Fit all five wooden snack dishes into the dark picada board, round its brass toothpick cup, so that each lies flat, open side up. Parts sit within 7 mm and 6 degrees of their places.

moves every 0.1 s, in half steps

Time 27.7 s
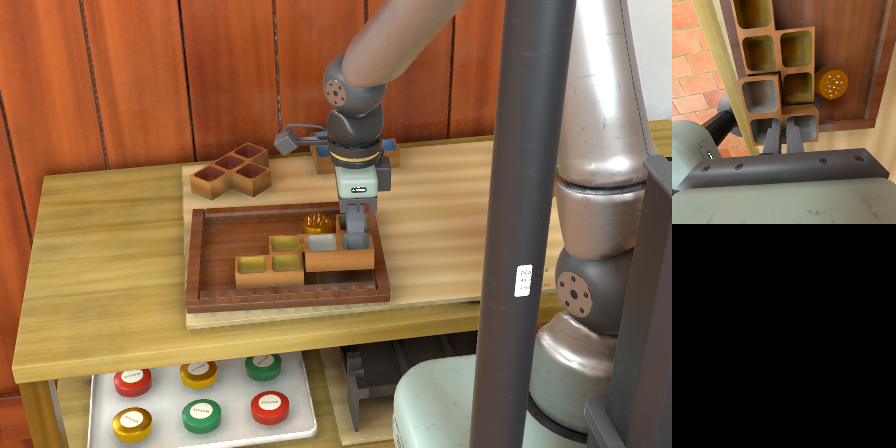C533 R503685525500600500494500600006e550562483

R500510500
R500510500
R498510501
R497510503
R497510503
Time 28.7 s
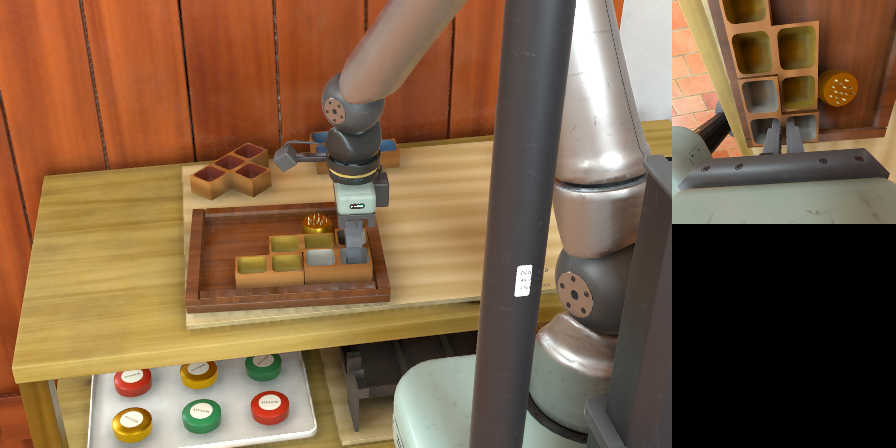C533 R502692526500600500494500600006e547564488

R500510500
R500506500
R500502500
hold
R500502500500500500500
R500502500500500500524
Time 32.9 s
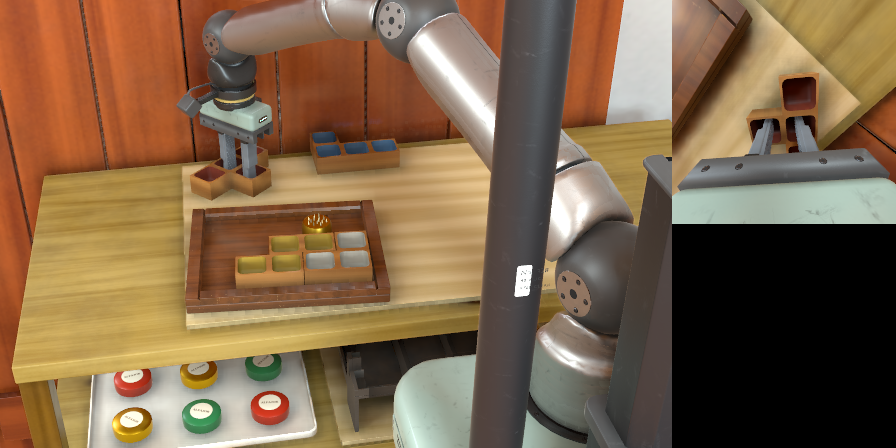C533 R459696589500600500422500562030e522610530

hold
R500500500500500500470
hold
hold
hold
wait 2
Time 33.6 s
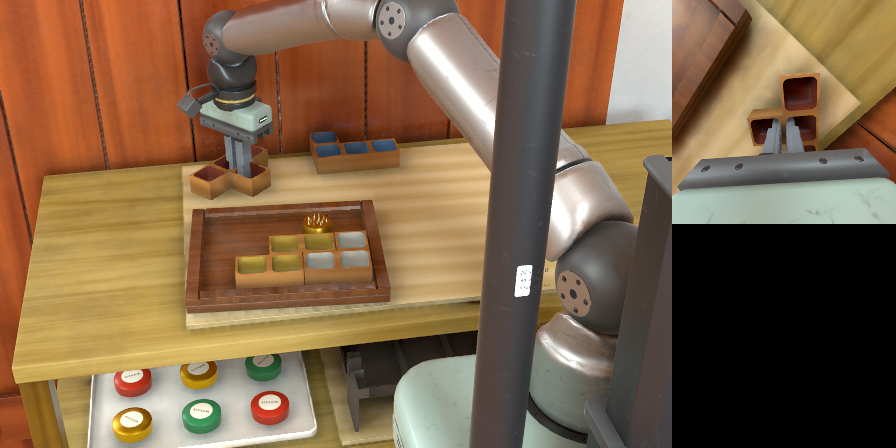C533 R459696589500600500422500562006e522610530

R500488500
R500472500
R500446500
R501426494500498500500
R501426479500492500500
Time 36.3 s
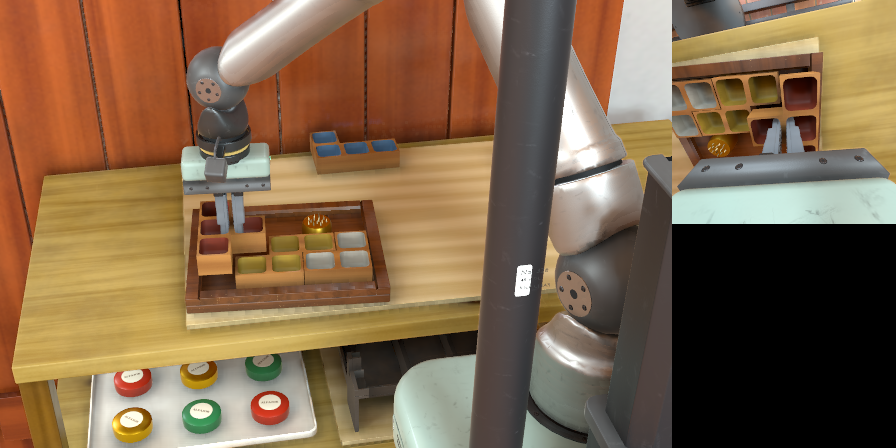C533 R462685529500600501400500493006e534576506

R500510500
R500510497
R500510497
R502510499
R502510499
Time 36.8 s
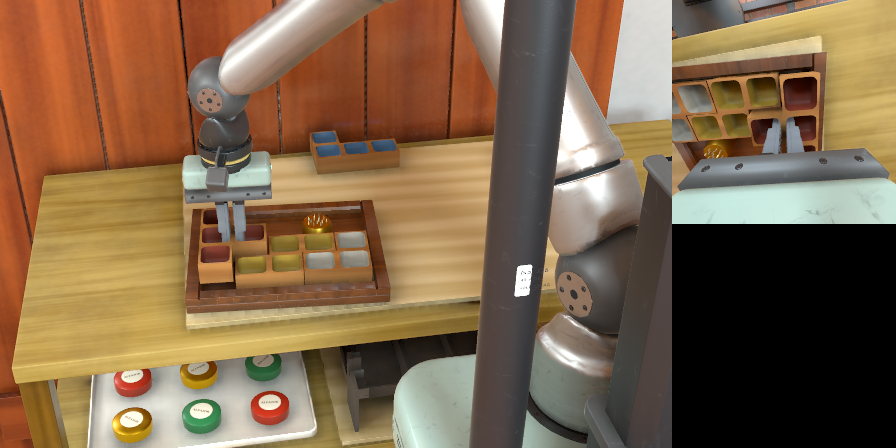C533 R462688529500600501400500493006e533577506

R502510499
R502510499
R500510500
R500510500
R500510500
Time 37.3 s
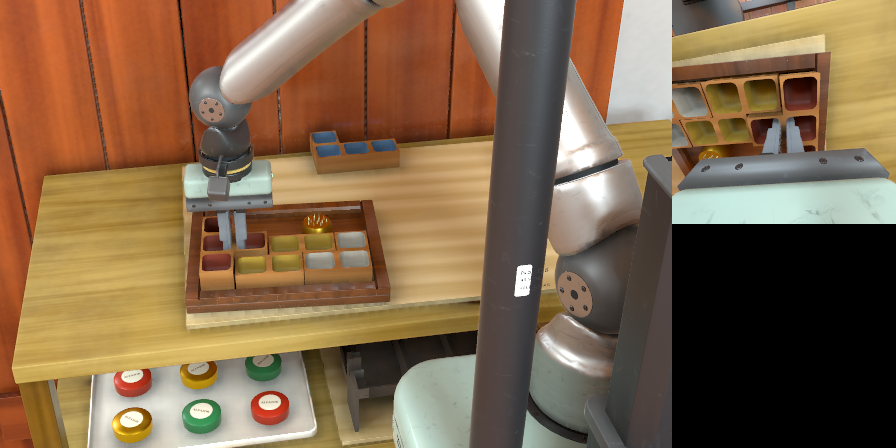C533 R462691529500600501400500493006e532578507

R500510500
R500512500
hold
hold
hold
R500500500500500500500
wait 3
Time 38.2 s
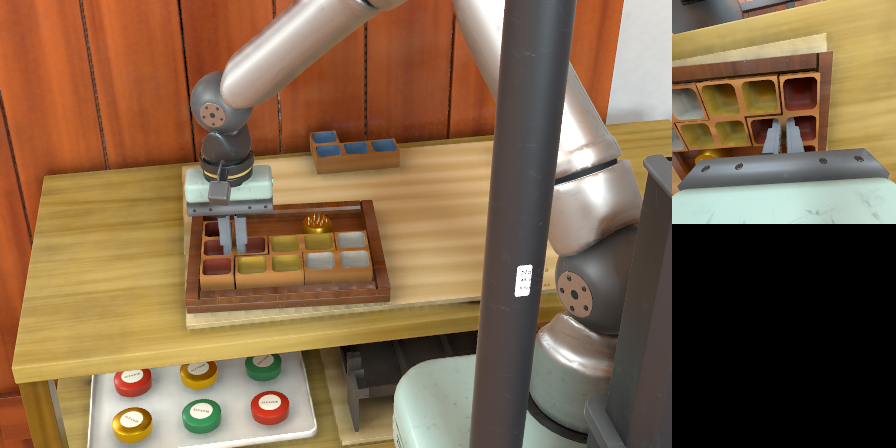C533 R462693529500600500400500493006e531579508

R500500500500500500524
hold
hold
hold
R500498500
R500490500
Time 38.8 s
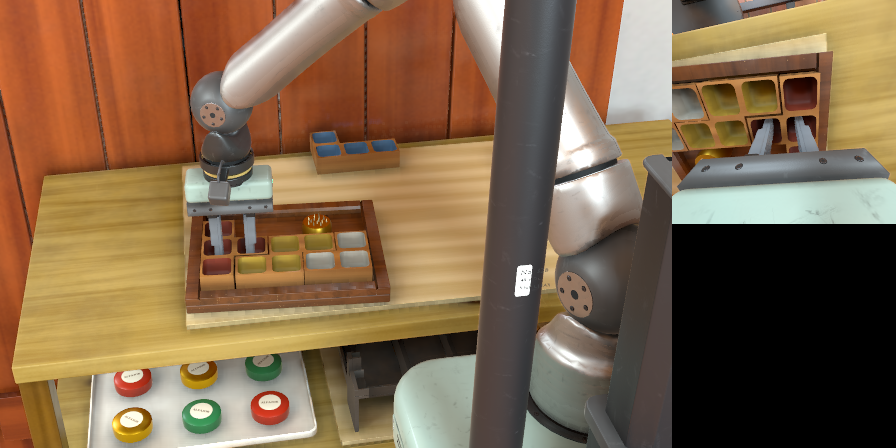C533 R462693529500600500400500493030e531579508

R500476500
R503456500
R508444504
R524458514500496500500
R543480527500490500500
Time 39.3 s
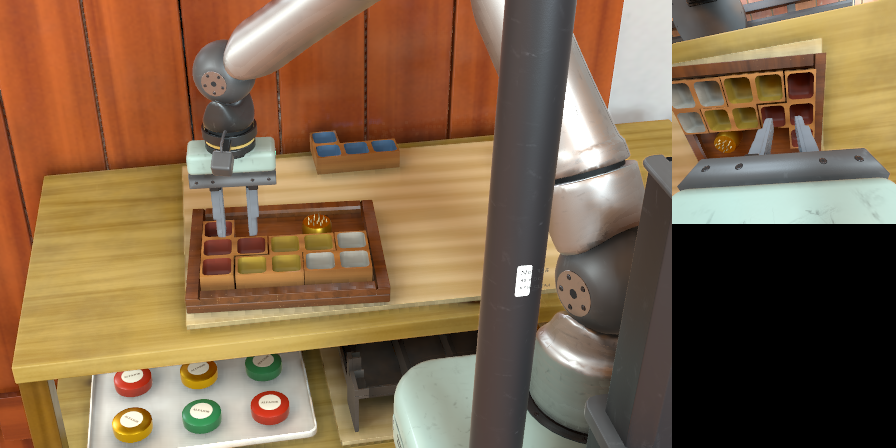C533 R464683529500600501400500493030e536574504

R566494539500486500500
R582500547500484500500
R589502552500484500500
R593500554499482498500
R593498554499482498500e555492507
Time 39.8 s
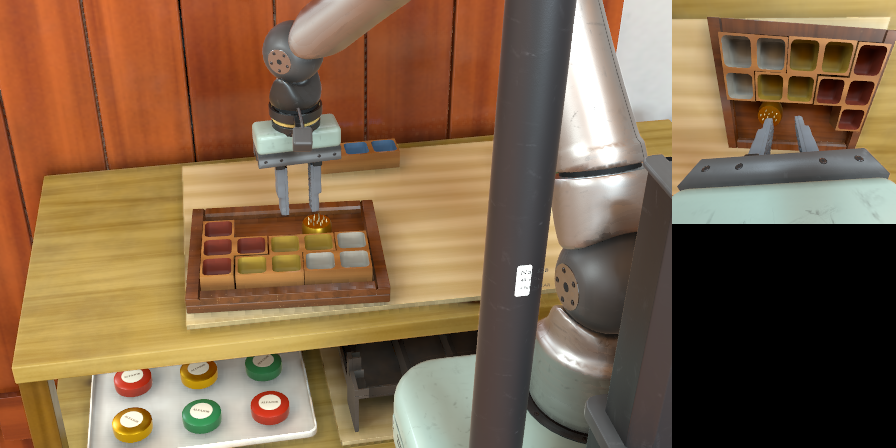C533 R487681543500600500403500477030e550570504

R591500552500482500500e555494507
R590502553500482500500
R593500554502482499500
R593500554502484499500
R591500552500484500500
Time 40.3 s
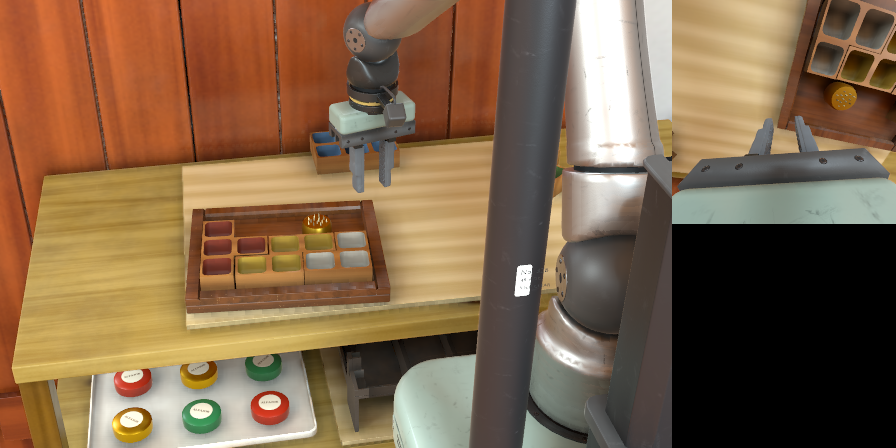C533 R512681557500600501408500461030e564569505

R591500555500482500500
R591500555500482500500
R590500553499482498500
R591500552499482498500e547512516
R591500552502482499500e551514515
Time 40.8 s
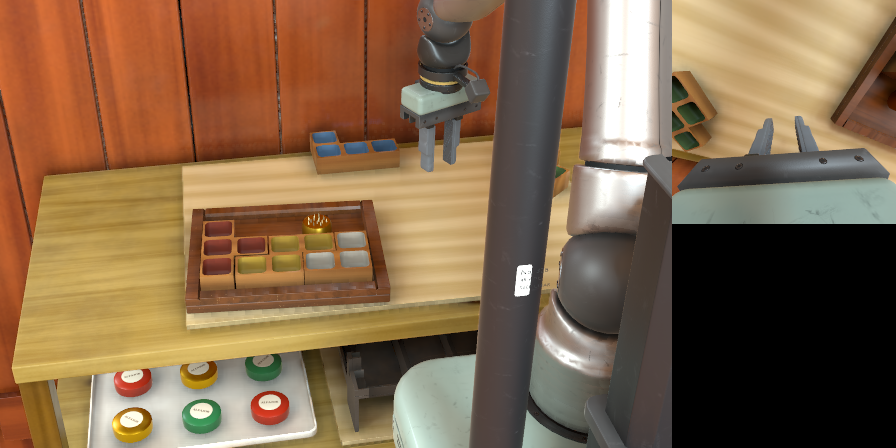C533 R537681572500600500416500445030e576571509

R593500554502482499500e548516515
R590502553500482500500
R590506553500482500500
R590510553500484500500
R586514551500484500500
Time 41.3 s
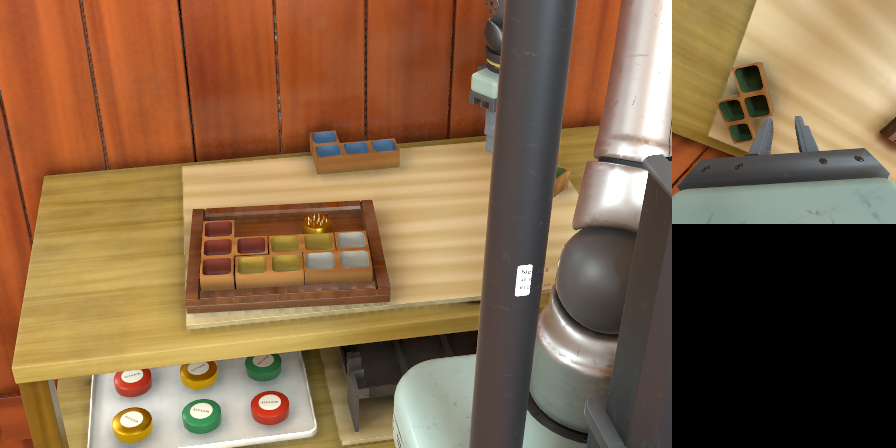C533 R563682587500600500427500432030e589577514

R572516542500486500500
R552516530502490499500
R530510517502494499500
R512504508
hold
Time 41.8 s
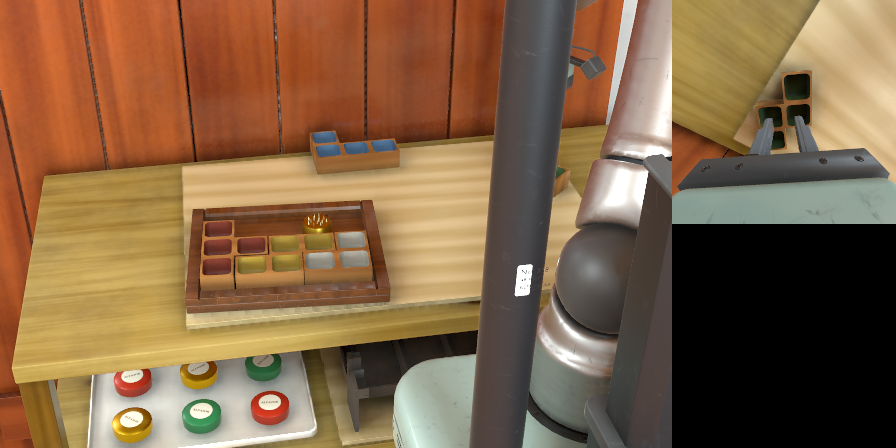C533 R575686594500600500433500426030e595582518

hold
hold
R499502498
R499514498
R499526498
R500538500
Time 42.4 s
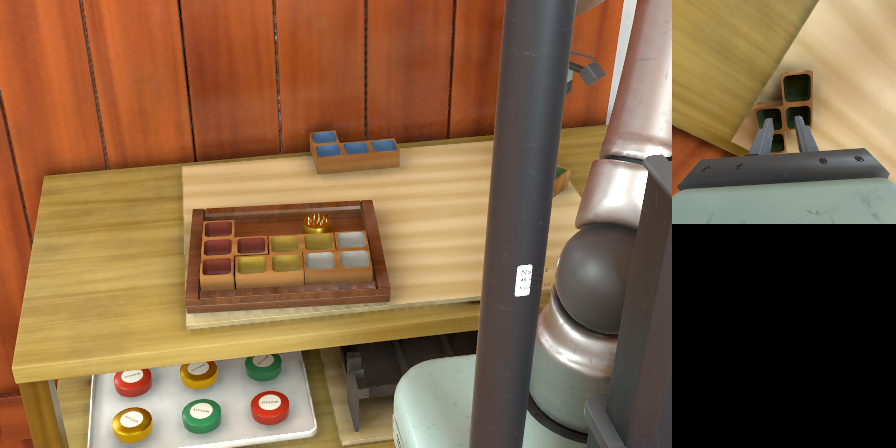C533 R575688594500600500433500426030e595583519

R500542500
R500534500
R500520500
hold
hold
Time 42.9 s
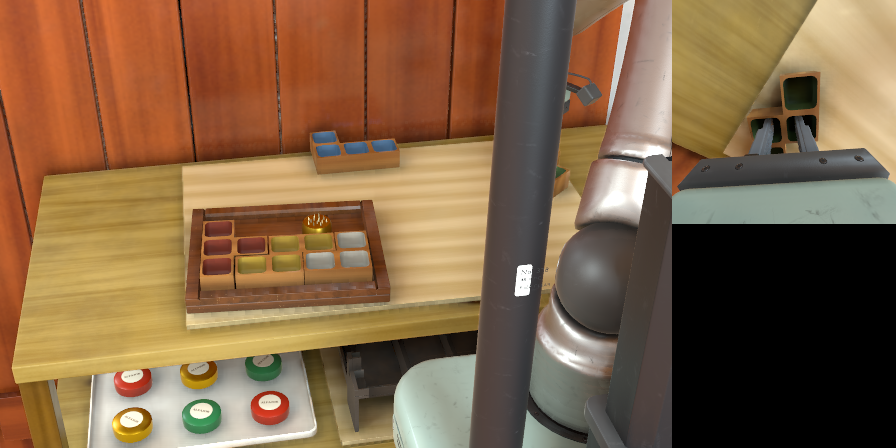C533 R575696594500600500432500426030e595586522

R500500500500500500470
hold
hold
hold
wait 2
R499488498
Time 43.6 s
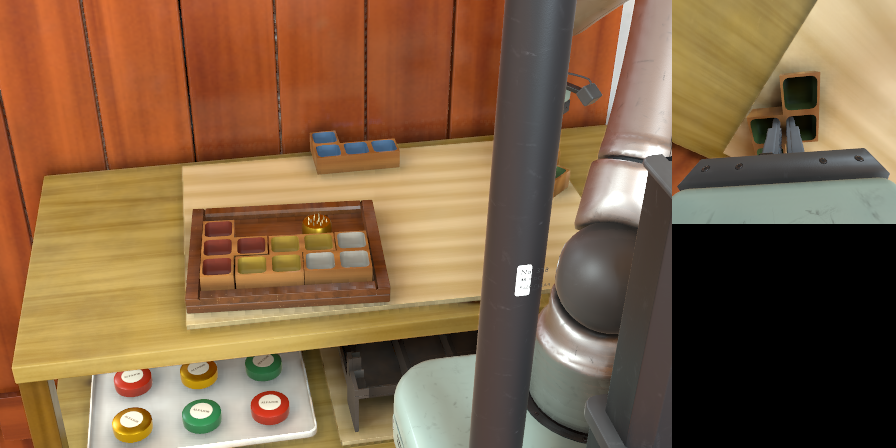C533 R575696594500600500432500426007e595586522

R499474498
R500448500
R497426500e499474470
R482428491500496500500
R463444483500492500500
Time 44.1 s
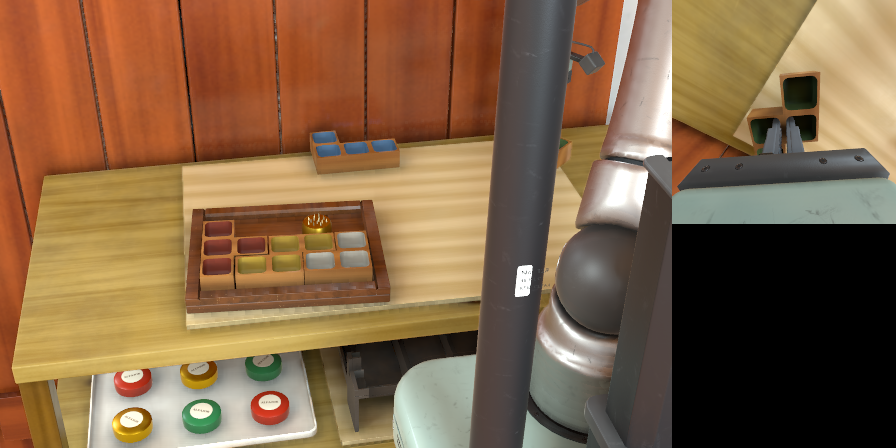C533 R574682593500600500433500425007e594580516

R437468474500486500500
R418488466500482500500
R406500460500480500500
R403500457500480500500
R402498456500480500500
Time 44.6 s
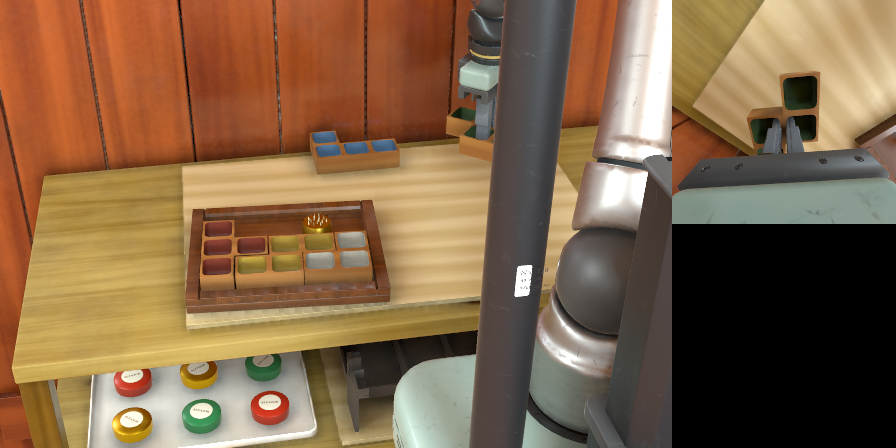C533 R551678583500600500446500416007e585575512

R402498456500478500500e472494500
R403500457498478501500
R403500457498480501500
R401500457500480500500
R402500456500478500500
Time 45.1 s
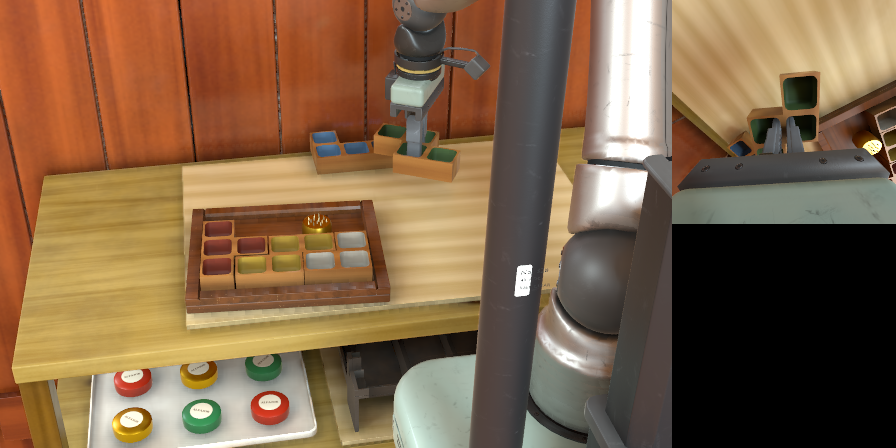C533 R524678572500600500464500407007e576574513

R403498457500478500500
R403498457500480500500
R402500459498480501500
R403500457498480501500
R403500457501478502500e454516517
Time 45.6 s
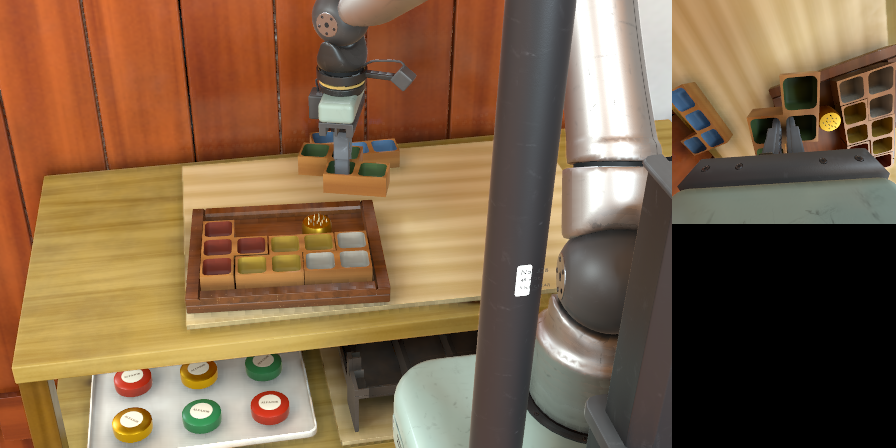C533 R497678560500600499484500401007e563576516

R402504456501478502500e450520520
R403510460500480500500e442526521
R408518459500480500500
R423520465500484500500
R440518474500488500500
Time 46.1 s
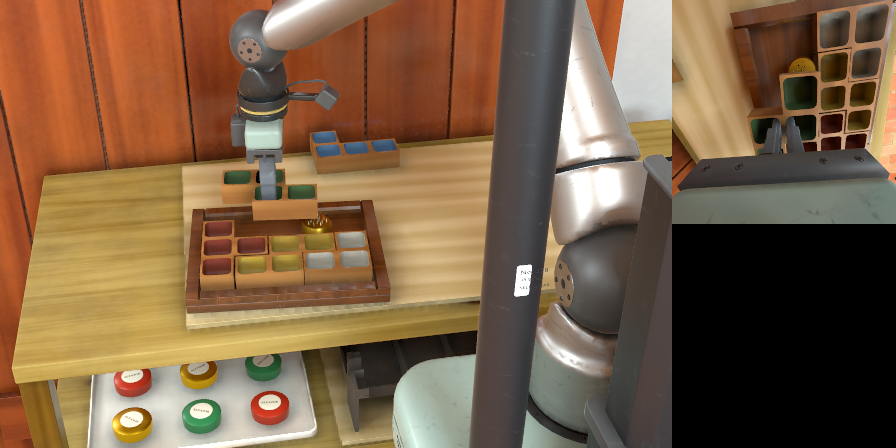C533 R472682549500600500503500400007e548583521

R466512487501492502500
R487506493
hold
hold
hold
hold
